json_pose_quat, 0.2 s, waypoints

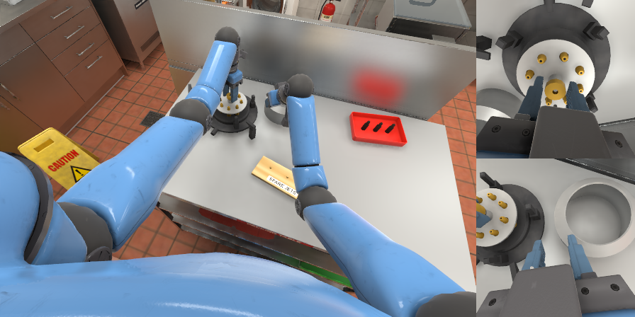R 710 4 1027, 54 27 -80, 44 -90 0, 38. L 732 180 1008, 0 0 -100, 58 82 0, 39. Base. Camera 97 14 1606, 50 11 -86, 21 -98 0
{"right": {"position": [0.710, 0.004, 1.027], "rotation": [0.073, -0.923, -0.215, -0.310], "gripper": 0.038}, "left": {"position": [0.732, 0.180, 1.008], "rotation": [0.000, -0.302, -0.953, 0.002], "gripper": 0.039}, "base": [0.000, 0.000, 0.000]}

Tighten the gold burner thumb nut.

{"left": {"rotation": [0.000, -0.128, -0.992, 0.003]}}
